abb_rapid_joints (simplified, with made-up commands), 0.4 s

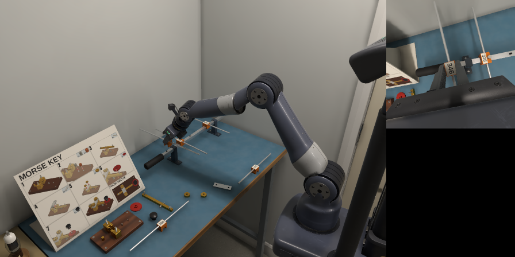R joints 1 46 68 -5 33 8, 721 -23 153, 56 -6 -83, -10 -99 0, 23. Torso joints 517. Base. Camera -30 969 994, 45 -72 -54, -85 -52 -2
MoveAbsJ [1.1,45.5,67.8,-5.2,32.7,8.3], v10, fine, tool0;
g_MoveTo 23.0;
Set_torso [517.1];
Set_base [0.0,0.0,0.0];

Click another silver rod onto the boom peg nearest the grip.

MoveAbsJ [1.0,48.7,64.5,-8.8,33.2,14.3], v60, fine, tool0;
g_MoveTo 0.0;
Set_base [-0.1,0.1,0.0];
